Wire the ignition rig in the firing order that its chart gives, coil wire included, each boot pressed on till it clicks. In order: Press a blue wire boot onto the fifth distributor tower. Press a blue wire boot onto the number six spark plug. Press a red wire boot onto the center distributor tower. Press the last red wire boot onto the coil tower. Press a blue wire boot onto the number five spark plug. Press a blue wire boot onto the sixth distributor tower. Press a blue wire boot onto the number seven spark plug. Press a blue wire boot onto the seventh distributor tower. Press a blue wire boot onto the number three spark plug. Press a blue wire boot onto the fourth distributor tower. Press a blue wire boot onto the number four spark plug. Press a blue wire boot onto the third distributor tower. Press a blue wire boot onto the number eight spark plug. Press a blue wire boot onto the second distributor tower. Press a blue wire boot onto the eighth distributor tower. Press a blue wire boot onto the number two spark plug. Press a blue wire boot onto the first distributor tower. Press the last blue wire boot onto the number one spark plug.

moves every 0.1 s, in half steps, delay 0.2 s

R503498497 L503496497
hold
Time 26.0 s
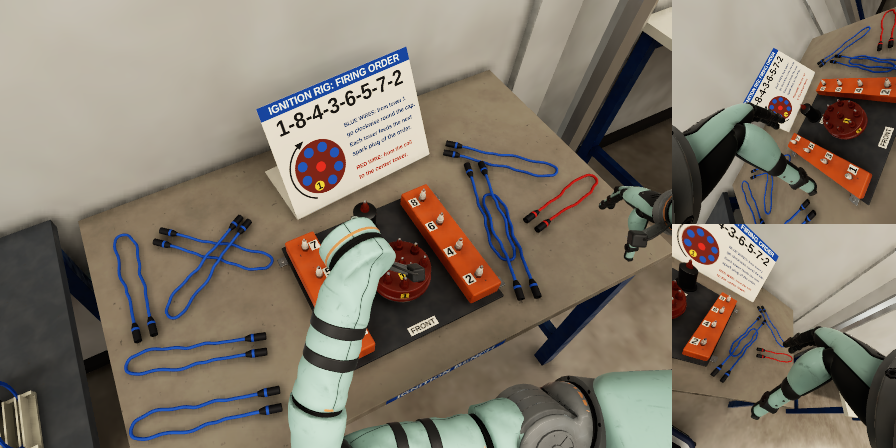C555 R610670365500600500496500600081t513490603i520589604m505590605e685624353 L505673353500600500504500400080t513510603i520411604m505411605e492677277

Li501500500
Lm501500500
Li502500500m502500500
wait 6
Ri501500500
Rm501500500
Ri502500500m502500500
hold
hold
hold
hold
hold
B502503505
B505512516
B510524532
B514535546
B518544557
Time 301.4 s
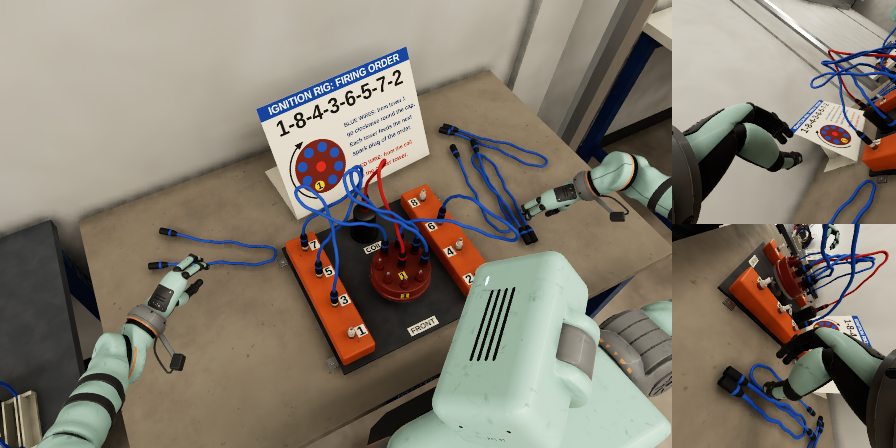C555 R610736419489597523401492488037t513514604i520564606m506564605e672679352 L431702362530566569471575441022t513478605i520443605m505443605e424652260

R474496485 L476498484e501496502 B500485499
R472496485 L473498483 B500484499
R472498485 L471496488 B500484500
R473498483 L472496485 B500484500
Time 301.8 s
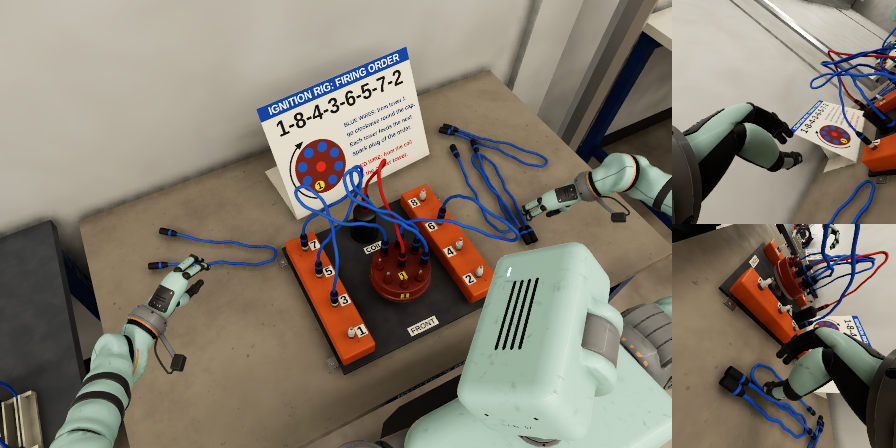C555 R610737419489597523401492488037t513514604i520564606m506564605e677679356 L431702362530566569471575441022t513478605i520443605m505443605e431652262

R473496483 L472498482 B500483500
R470496483 L472498482 B500483500
R470498483 L473496483 B500483500
R472496485 L472496485 B500483499
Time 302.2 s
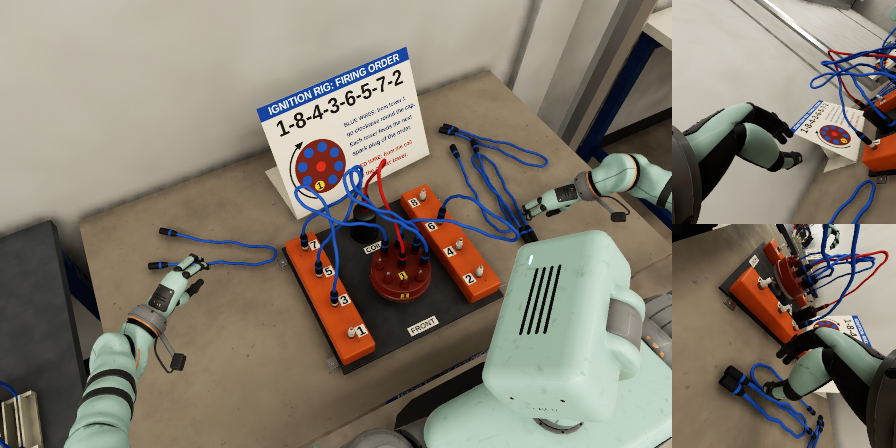C555 R610737419489597523401492488037t513514604i520564606m506564605e683678360 L431702362530566569471575441022t513478605i520443605m505443605e437652264

R470496483 L470498483 B500483499
R470498483e495514507 L470498483 B500483500
R472496485e495514507 L470496483 B500483500
R472496482e492506512 L473496483 B500483500
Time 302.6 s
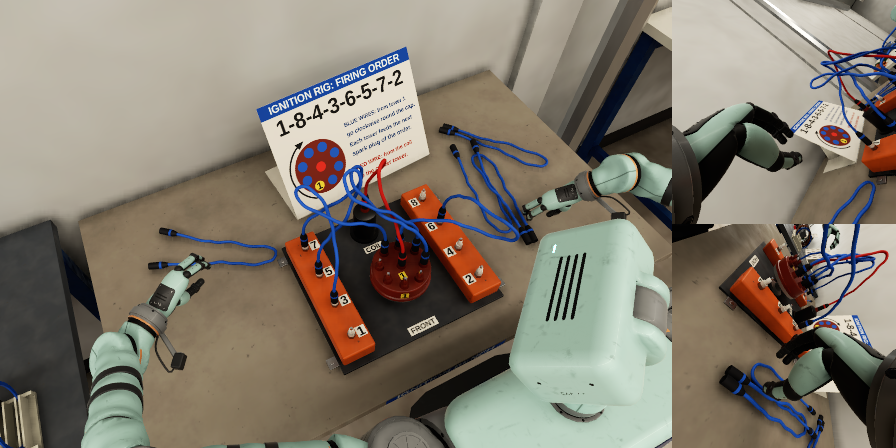C555 R610737419489597523401492488037t513514604i520564606m506564605e689679365 L432702362530566569471575441022t513478605i520443605m505443605e444653268

R472498482500498500500 L473498483 B500483500
R472498485 L472498485 B500484500
R473496486 L472496485 B500484499
R472496485 L472498485 B500484499
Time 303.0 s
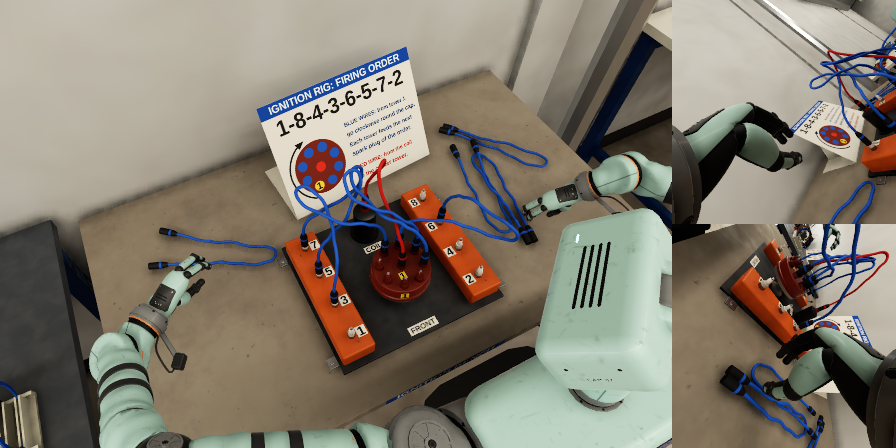C555 R611737419489597523401492487037t513514604i520564606m506564605e694680371 L432702362530566569471575441022t513478605i520443605m505443605e450654272

R473496483 L473496483 B500484500
R474498485 L474496485 B499485500
R474498485 L476496487 B499485500
R474496485 L477498485 B500485500
